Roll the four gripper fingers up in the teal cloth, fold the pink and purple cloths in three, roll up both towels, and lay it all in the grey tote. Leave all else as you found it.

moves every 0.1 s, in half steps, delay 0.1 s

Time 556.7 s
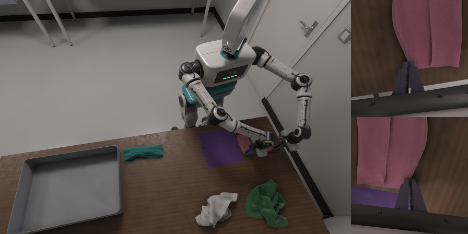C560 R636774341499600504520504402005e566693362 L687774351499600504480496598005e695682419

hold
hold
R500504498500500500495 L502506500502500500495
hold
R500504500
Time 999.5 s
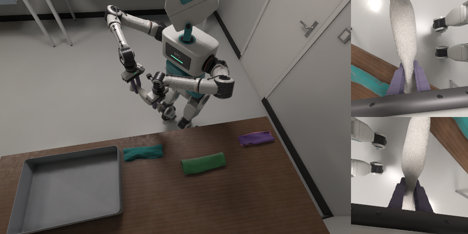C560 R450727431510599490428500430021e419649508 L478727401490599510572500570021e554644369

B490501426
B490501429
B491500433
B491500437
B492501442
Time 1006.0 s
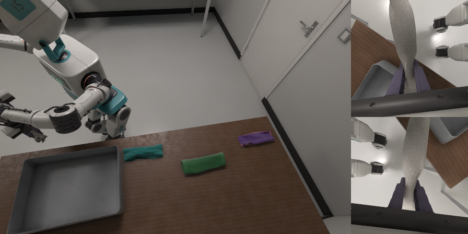C560 R299727360512599493447500415021e251649427 L334727338488599507553500585021e415645324

L500500500500498498500 B515501583
B515501582
B514501581
B513501579
B513501576
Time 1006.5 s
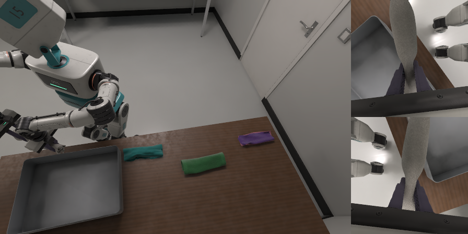C560 R323727334513599497476500403021e256649383 L363727324487599504524500597021e444645336

B513501573
B512501570
B511501566
B511500562
B510500557
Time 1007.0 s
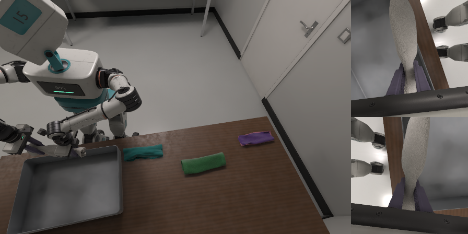C560 R348727319514599501502500400021e271649349 L390727319486599500498500600021e465645352

R498500500 L498500500 B509500551
B508501545
B507501539
B506500533
L498500500500500500500 B504500526
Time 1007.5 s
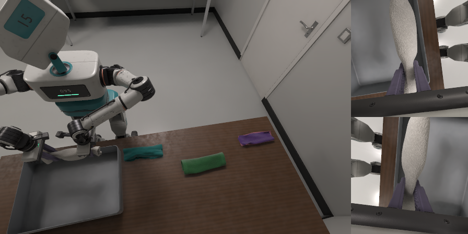C560 R366727313513599503518500402021e285649330 L407727320486599498481500598021e475645365

R498500501 B503500519
B502500512
R498498500 B501500506
hold
hold
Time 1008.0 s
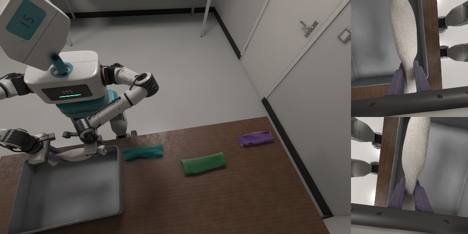C560 R370727312513599503523500403021e289649326 L410727321487599497477500597021e477645368

hold
hold
R502522500 L502522500
R501544502502502500500 L502544500502502500500
R503554503 L502554500
R503552503504500501500 L504552501502500500500
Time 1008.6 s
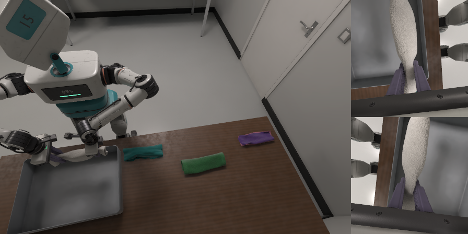C560 R370733312513599504521501402021e290652324 L411733321486599498478499598021e478648366

R501550502504500501500e509518488 L503550505504500501500e499518487
R501550502e509518490 L501550502504500501500e497518487
R501550504504500501500e509522490 L500550500504500501500e498522485
R499550504e509524490 L502550500504500501500e498526485
R500552502504500499500e507526489 L501550502504500501500e498526485
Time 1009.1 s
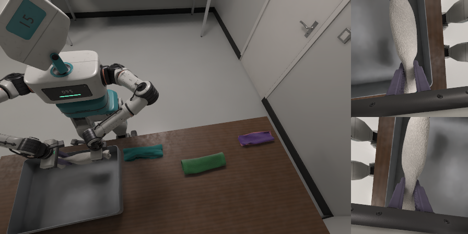C560 R371747313512599507521505402021e292658321 L411747321486599502479495598021e477655362

R499554506506500500500 L499554506506500501500e498528485
R499554506506500501500 L498554508508500502500e496528484
R498554508508500502500 L498552508508500502500
R499546510506500501500 L498546508506500501500
R498538508504500501500 L498540508504500501500
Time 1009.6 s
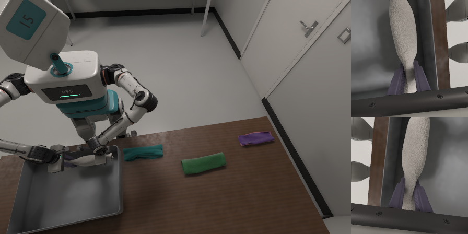C560 R371762315512598513521511403021e295666318 L411762323484598508479489597021e476663358

R498530508504500501500 L498530508
R498526508 L498524508502500500500
R498522508502500500500 L499520510504500501500
R498518510 L500518508
R498512508502500500500 L498514508
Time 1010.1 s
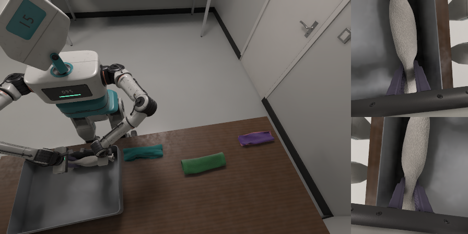C560 R370770317511598515521513403021e296671317 L411769325484598510480487597021e475667356

R498508508 L498508510
R499504506 L499504506502500500500
hold
hold
hold
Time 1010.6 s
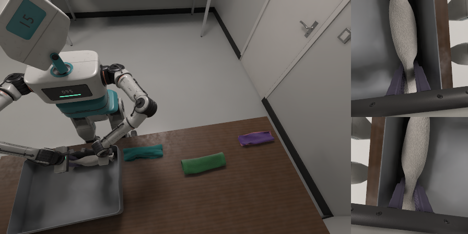C560 R370771318511598516521513403021e296671317 L410771326483598511480486597021e476668356

R500502500502500500508 L502502500500500500510
R500502498502500500517 L502502499500500500517
R501502496 L501500496
R501502494500500500518e504494501 L501500496500500500526e493494496
R501500494 L501500494e493494496
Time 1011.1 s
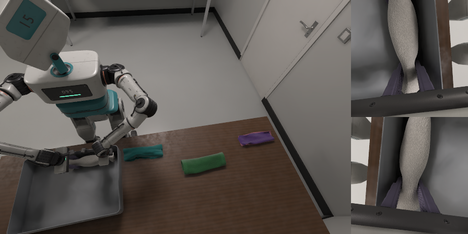C560 R370771317511598517521514403047e297671317 L410771326483598510480486597047e475667356

R501498494500500500509 L500498492500500500509e497500497
R501498494 L500500494
R501500494500500500507 L501500494500500500508
R501498494 L502498492
R502498492500500500507 L502496492500500500507
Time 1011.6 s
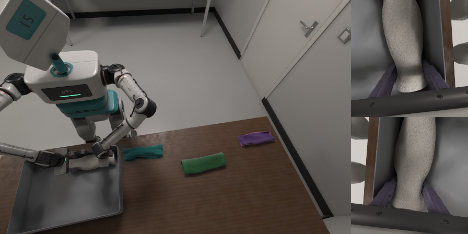C560 R371771316511598517521514403063e297671316 L411771324483598511480486597064e475667356

R501496490 L502496492
R500494492500500500508 L502494490500500500507
R502492492 L500492492
R502490492 L502490492
R502484492 L502484492
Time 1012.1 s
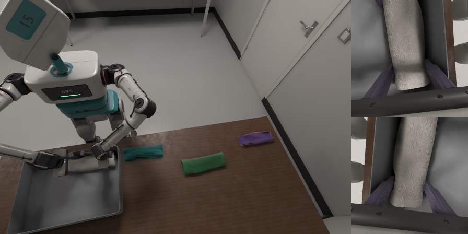C560 R371769313511598517521514403078e297670316 L411769322483598511480486597078e475667355

R502476492498502500500 L502476492498500500500
R502466492 L502466492
R500458494496500499500 L501460494498500500503
R501454494 L501454496496500499500e501470511
R501452496496500499500 L499452496496500499500e501466513
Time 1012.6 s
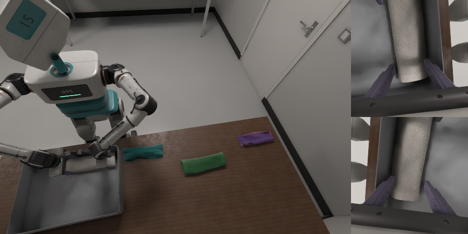C560 R371759311511598514520512403078e295666318 L412759320484598508480488597081e476662358

R500450498494500499500 L501450496494500499500
R500448498494500499500e491464512 L500450498494500499500
R500446498494500499500 L500446498492500498500
R501446496492500500500 L501444496492500498500
R501442496490500499500 L501442496490500498500
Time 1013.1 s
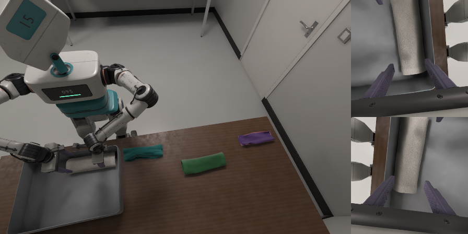C560 R371745311513599508520505402078e292657321 L412745319485599502480495598081e477654363

R501444496490500498500 L500444498490500498500
R500464500 L500464500e501478513
Le497488503
L500502498
hold
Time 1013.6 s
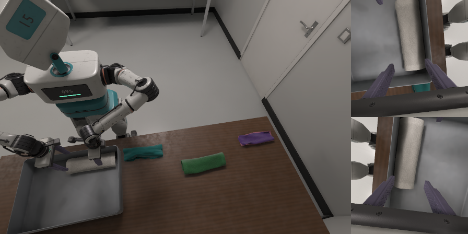C560 R371737310514599503520500402078e290653323 L412737319486599497480500598081e478649366

hold
B499500503
B499500510
B498500517
B497500524
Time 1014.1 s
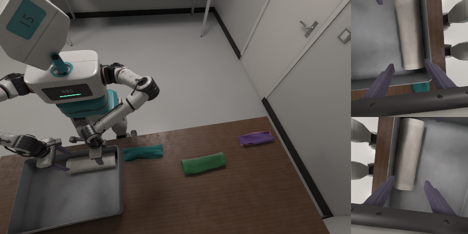C560 R374737311514599504523501403078e293653321 L415737320486599497477500597081e479649369

B496500531
R502500500 B495500537
L502500500 B494500543
B493500549
R500500500498498500500 B492499554
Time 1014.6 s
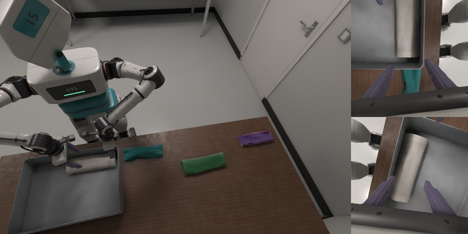C560 R390737316513599506537501407078e308653314 L428737331487599495463500593081e484649389

B492499559
R500498500500500500500 B491499565
B491500569
L501500502 B490500572
B490499575
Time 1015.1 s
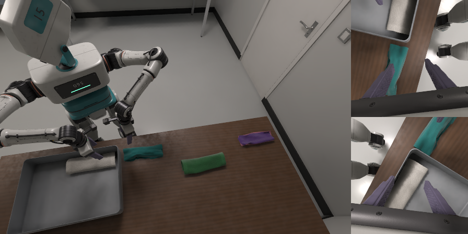C560 R413737329511599509560500420078e334653307 L446737354489599492441500580081e486649424

B489499578
R500500500 B489499581
B489499582
L500500500500498500500 B489499583
B489499583
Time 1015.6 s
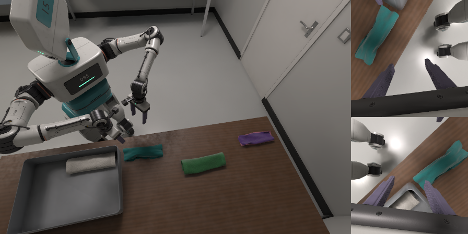C560 R435737352508599512581500442078e367653307 L459737386492599489418500558081e476649465

B489499583
B489499582
B489500581
B489500579
B490499576
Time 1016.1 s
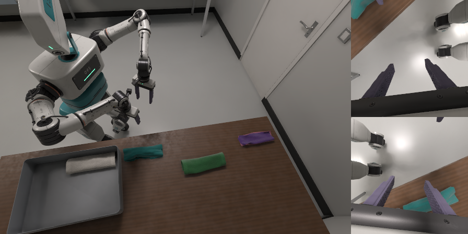C560 R450737382504599513595500470078e399653318 L462737422496599486404500529081e453649502

B490499572
B491499569
B491499565
B492500561
B492500555
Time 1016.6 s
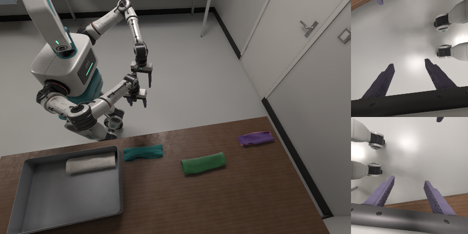C560 R454737409500599514600500496078e422653334 L456737450499599486400500504081e427649526

B493500550
B494500544
L500500498 B495500538
B496500532
R500500498 B497500525
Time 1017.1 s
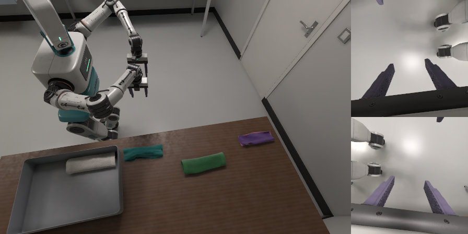C560 R453737426498599514599500512078e434653347 L448737467502599486401500488081e408649537

L500500498500502500500 B498500518
R500500498 B498500511
hold
B503500500
B510500500
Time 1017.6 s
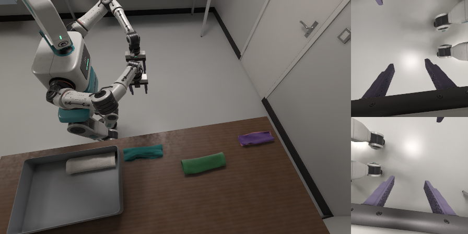C560 R453737430498599514599500516078e436653349 L447737470502599486401500485081e404649539

R502502500 B517500500
B524500500
B530500500
B536500500
B542500500
